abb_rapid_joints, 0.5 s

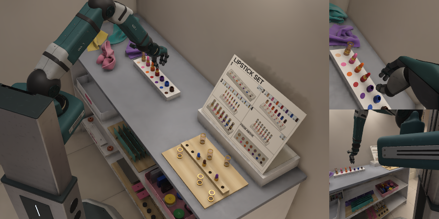R joints 19 54 94 -7 1, 669 -197 131, 5 0 -100, 94 -35 5, 19, tips 15 30 124, 24 64 126, 6 64 125. Torso joints 779. Base. Camera -798 -753 1401, 66 24 -71, 35 -94 1
MoveAbsJ [19.4,53.7,94.0,-7.3,1.2], vmax, fine, tool0;
g_MoveTo 19.0;
Set_thumb [15.0,30.2,123.9];
Set_index [24.0,64.2,125.7];
Set_middle [6.5,64.1,125.0];
Set_torso [779.2];
Set_base [0.0,0.0,0.0];

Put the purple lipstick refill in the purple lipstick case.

MoveAbsJ [30.3,49.0,105.6,-13.6,0.8], vmax, fine, tool0;
g_MoveTo 19.9;
Set_thumb [15.0,29.5,124.0];
Set_index [24.4,64.4,125.6];
Set_middle [6.6,63.9,125.0];
